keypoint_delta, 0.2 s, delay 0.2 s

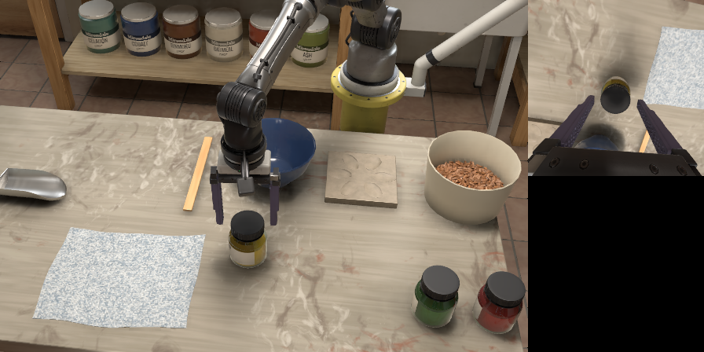R -32 782 726, 1 100 1, -100 1 4, 80. Camera 881, 0 69 73, 100 0 0

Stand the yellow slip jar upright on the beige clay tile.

R502510511494500470495499484
